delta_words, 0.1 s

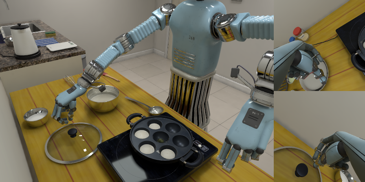R -302 546 667, 0 100 0, -81 0 -59, 3, tips 16 75 127, 26 95 127, 6 93 127, -9 63 72, -20 61 63. L 271 419 377, 33 88 34, 61 -47 63, 50, tips 14 -59 129, 25 -126 128, 7 -126 128, -10 -63 64, -21 -62 56. Camera 1458, 0 52 86, 100 0 0

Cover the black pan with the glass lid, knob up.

R right 1 down 1 open 21t500492502i501520500m500519500r500500500l501500500 L right 0 close 1t500500500i500500500m500500500r500500501l501500500
